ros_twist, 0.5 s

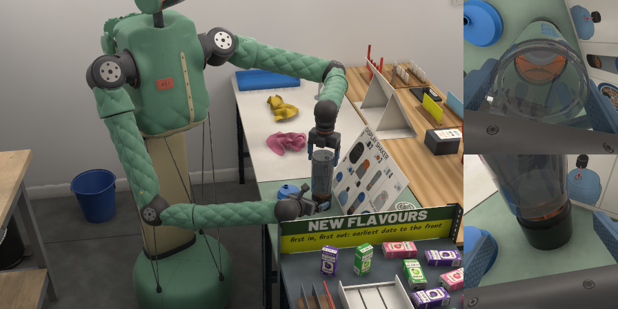R 644 312 870, -33 88 -34, 94 35 0, 110. L 621 374 1019, 0 0 -100, 89 45 0, 91. Base. Camera 1849 -757 2074, -73 43 -53, 53 85 -4

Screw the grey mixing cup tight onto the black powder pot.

right_twist: {linear: {x: -0.019, y: 0.066, z: -0.041}, angular: {x: 0.00, y: 0.00, z: 0.00}}
right_gripper: {position: 0.110}
left_twist: {linear: {x: 0.000, y: 0.000, z: 0.000}, angular: {x: 0.00, y: 0.00, z: 0.00}}
left_gripper: {position: 0.085}
cmd_vel: {linear: {x: 0.000, y: 0.000}, angular: {z: 0.000}}
